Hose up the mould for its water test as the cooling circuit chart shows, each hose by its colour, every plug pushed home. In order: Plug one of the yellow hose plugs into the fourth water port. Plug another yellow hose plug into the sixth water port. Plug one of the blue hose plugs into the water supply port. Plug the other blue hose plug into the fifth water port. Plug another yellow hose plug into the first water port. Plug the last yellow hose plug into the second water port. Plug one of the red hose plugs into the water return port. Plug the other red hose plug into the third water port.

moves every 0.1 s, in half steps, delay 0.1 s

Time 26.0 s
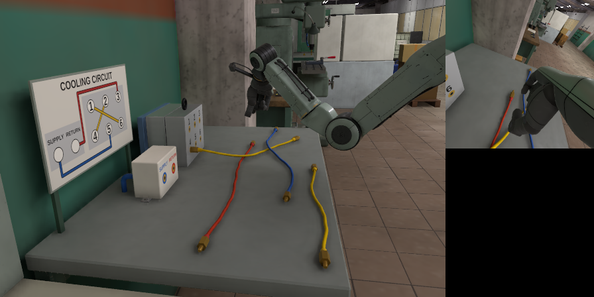C517 R526572578477597508534500594027t522525629i522588630m508553589r487548580e591570507

B513500477
R500502504 B520499463
B524499454
B524499453
B522499458
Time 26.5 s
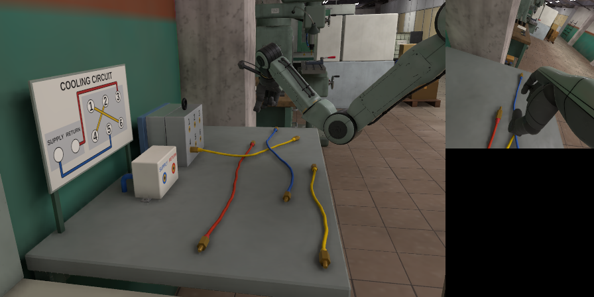C517 R537572599478597511544500590027t522525629i522588630m508553589r487548580e594570522

B516499470
B508500485
R498498495
hold
hold
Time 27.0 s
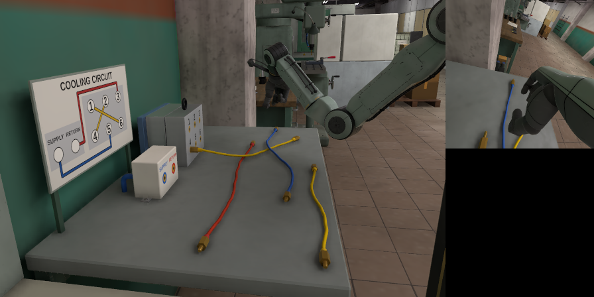C517 R549572616479597512552500585027t522525629i522588630m508553589r487548580e598570534

hold
hold
hold
hold
R503502488
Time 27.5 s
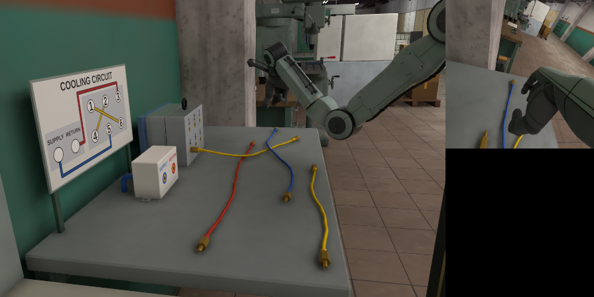C517 R549572616479597512552500585027t522525629i522588630m508553589r487548580e598570534

R508506477498496499500
R510508467497490497500
R510508461499486493500
R511508459498480490500
R513510460497476488500
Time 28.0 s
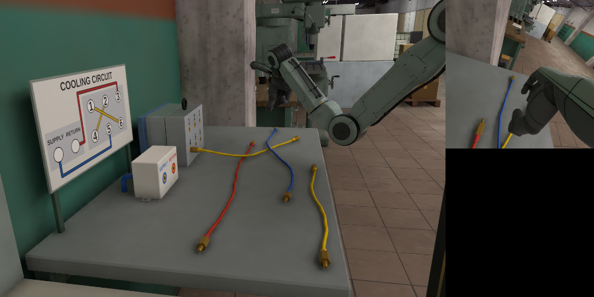C517 R551573609481598510546500589027t522525629i522588630m508553589r487548580e600574530

R510510461497472486500
R509510458497470486500
R510510456498468484500
R510510456501468483500
R510510456501470483500
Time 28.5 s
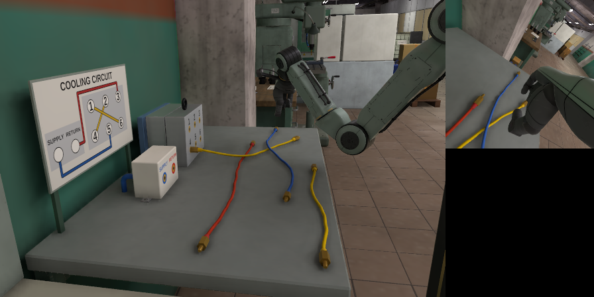C517 R555576595494600505517496598027t522525629i522588630m508553589r487548580e604579523

R510510456501470483500
R510510456503470482500
R510510456506470481500
R510510456506472481500
R510510456503472482500
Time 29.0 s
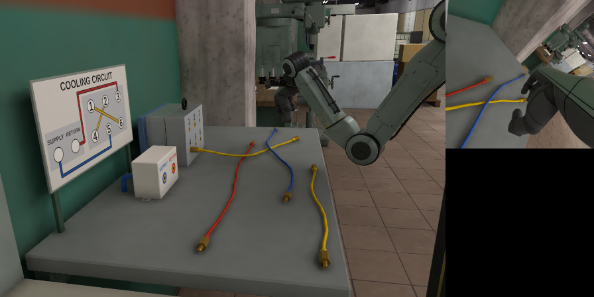C517 R558579585508599509490492599027t522525629i522588630m508553589r487548580e609585515

R510510456506472481500
R508512456508472482500
R511512455508472482500
R511510455508472482500
R510510456508472482500
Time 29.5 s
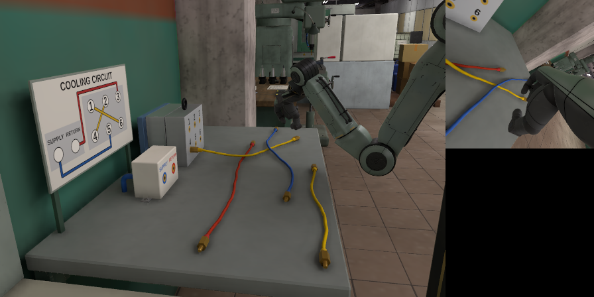C517 R561581572522595520462490592027t522525629i522588630m508553589r487548580e616590505

R510512456508472482500
R511512455510472482500
R513512455512472483500
R513512455512472483500
R513512455510472482500
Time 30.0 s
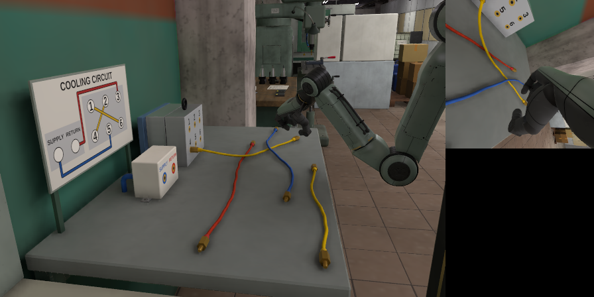C517 R565584559531587539434490575027t522525629i522588630m508553589r487548580e627594495

R513512455512472483500
R513512454511472485500
R513512454511470485500
R513512455513470486500
R514514456514472488500
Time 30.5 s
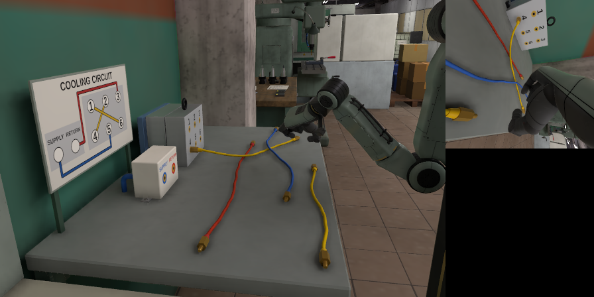C517 R568587547530576557415495552027t522525629i522588630m508553589r487548580e642596488

R515512454514472488500
R514512456511472489500
R514512458510474491500
R514518456509476493500
R514522456507480494500
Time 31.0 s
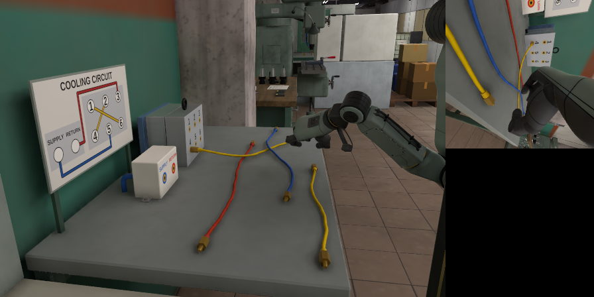C517 R571590535520565573404499527027t522525629i522588630m508553589r487548580e661596486

R513526464503490497500
R508530475501496498500
R504526486500498500500
R502520496
R501512498
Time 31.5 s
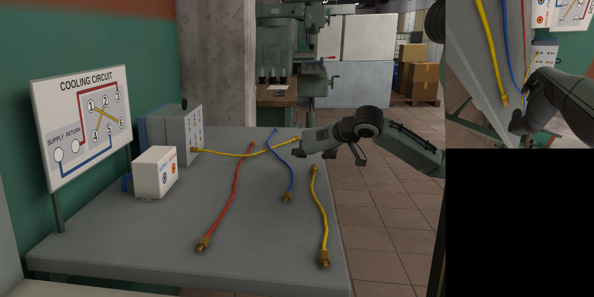C517 R574597528515562577402500519027t522525629i522588630m508553589r487548580e673594489

hold
hold
hold
R501520503499502497500t500504500i500497500
R500540504498504495500t500505500i500495500
R499544502498502495500
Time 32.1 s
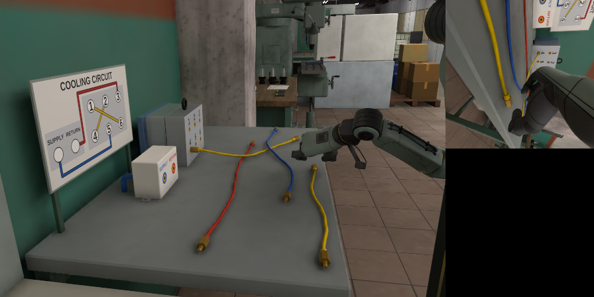C517 R574600528516563576402501520026t522525629i522588630m508553589r487548580e674593489

R500536500t500503500i500495500
R502522501i500495500
R500510500500500500500t500502500
R500506500t500502500i500495501
Rt500503500
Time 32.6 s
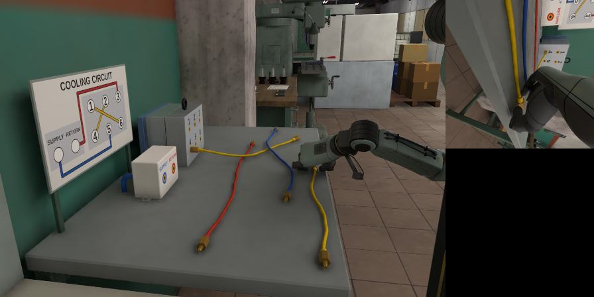C517 R574607529518563576402503521018t522531629i523582630m508553589r487548580e675593489

Rt500503500i500495500
Rt500503500i501494500
Rt500503500
R504506502t500503500i501494500
Rt500503500i501495500
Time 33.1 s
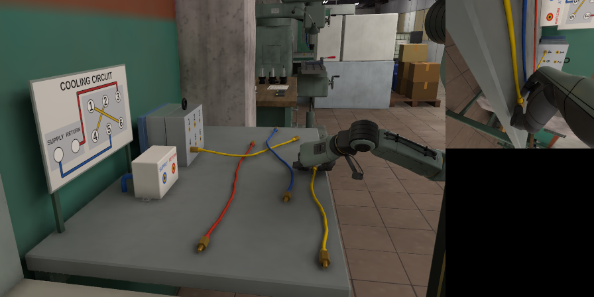C517 R574607529518563576402502521011t522535629i523577631m508553589r487548580e675593489

R504504502i501495500
Rt500502500i501495500
R502504501t500501499i500497499
Rt501509495i502490495m500500497r500500497
R502504501t502516492i503484491m500500496r500500496
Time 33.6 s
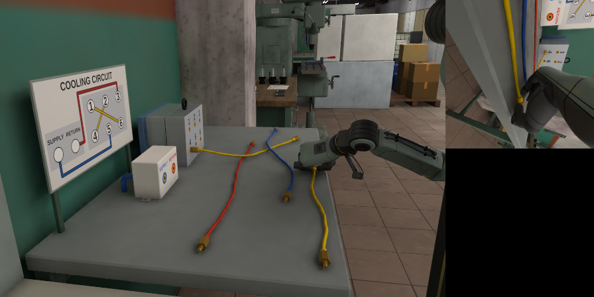C517 R574607529518563575402503521007t522537629i524574631m508553589r487548580e675593489

Rt503518491i504482490
Rt502518491i504481490m500500496r500500497
Rt502518491m500500496r500500497
R500502500t502518491i500482491r500500497
R497486503m500500496r500501497
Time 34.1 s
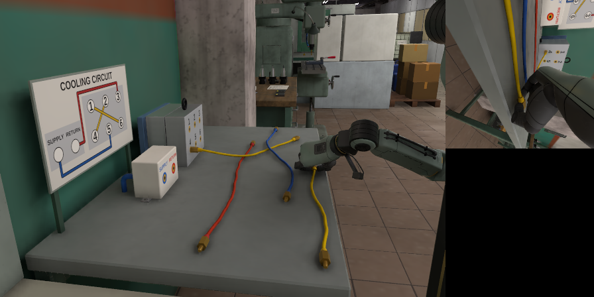C517 R574607529518563575402503521004t522539628i524572629m508553583r487549574e675593489

R492470508t502517491i503485492r500501497
R486458513500498500500t501512493i502489494m500500496r500501497
R471458522499490497500t501509495i502492496m500500497r500501497
R456466531497480497500t501511495i502490495m500500497r500501497
R449476539496472498500t501513494i502488494m500501498
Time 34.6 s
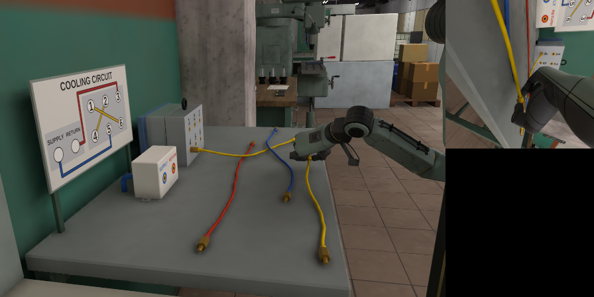C517 R569598533515564576401505515004t523539628i524571630m508553577r487550569e668595487

R447484543498466499500t502515493i502486493r500501498
R446488544498464499500t502517491i503485491
R446490544496462498500t502519490i503483490
R445492546496462498500
R445492546497462497500t502520489i501481489
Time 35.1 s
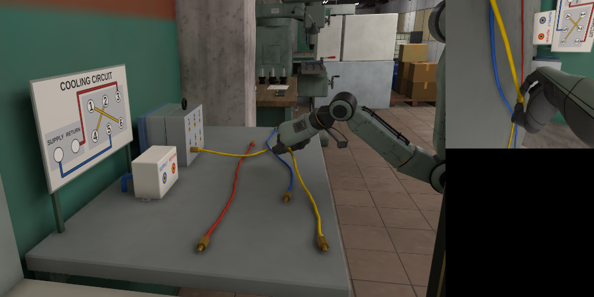C517 R553595545491566575402507482003t522540628i532570630m508554576r487551567e656596484

R445490546497464497500t504519491i493483490
R445490546497464497500
R444492545497462497500
R443490547499462497500t507520489i503480488
R445490548500464496500
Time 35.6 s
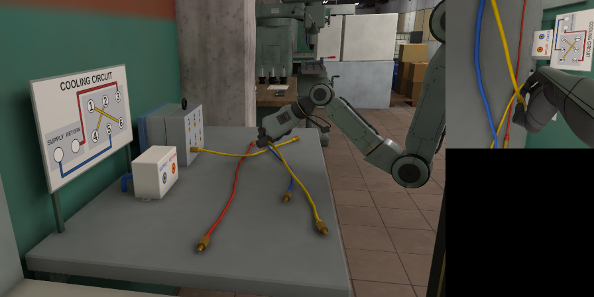C517 R536592558468568566415510449004t521540629i525571631m508554576r487551567e637596495

R445490546498464495500
R445490546498464495500
R445490548500464496500
R445490548499464497500
R445490548499464497500
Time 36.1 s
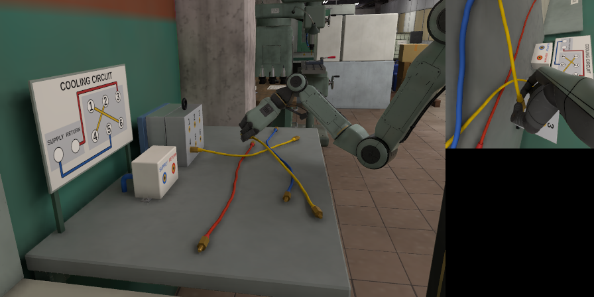C517 R519590570451570552438514422004t524539629i524571631m508554576r487551567e618588514

R445492546502464496500
R445496542502466496500
R447500538502468496500
R451506533502472496500
R452512531502476496500
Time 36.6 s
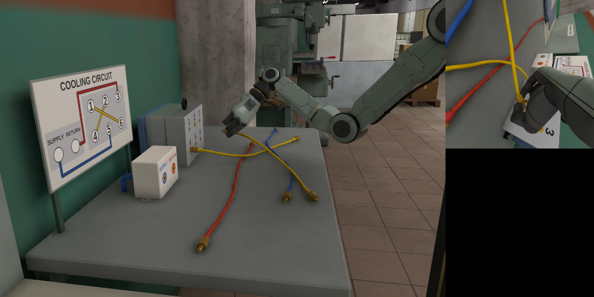C517 R503589582439571534468516407004t524539629i524571631m508554576r487551567e602573533

R450520526501482498500
R450524520501488498500
R457526514503494499500
R466524509
R476520505
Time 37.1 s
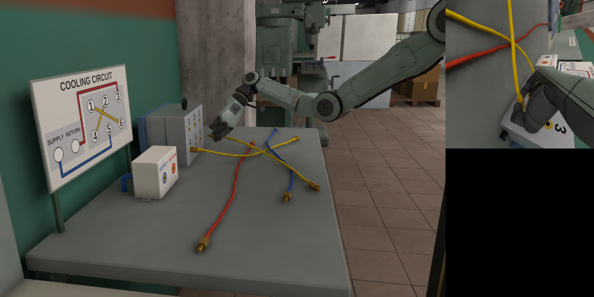C517 R490595588436572526480517403004t524539629i524571631m508554576r487551567e591557543

R486514503
R493508501500500500500
Rt501518490i503485491m500500499r500501500
R500500500t500513493i502489494m500501498r500501499
Rt500510495i502491496m500501499
